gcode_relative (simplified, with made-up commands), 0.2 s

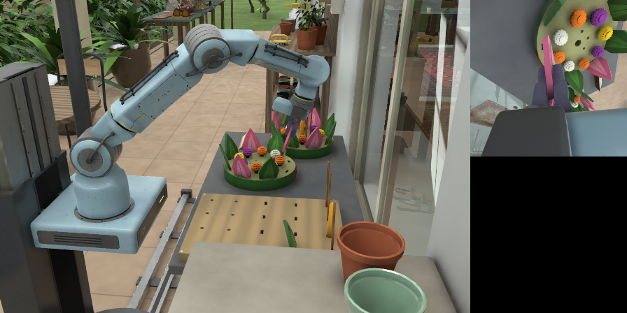R 580 224 156, -26 4 -96, -94 22 26, 6. Base. Camera 576 -1049 629, -12 91 -40, 99 13 -1

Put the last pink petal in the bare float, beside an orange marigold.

G91 G1 X3.4 Y15.2 Z-14.7 A0.4 B-0.2 C-7.9 S8.0
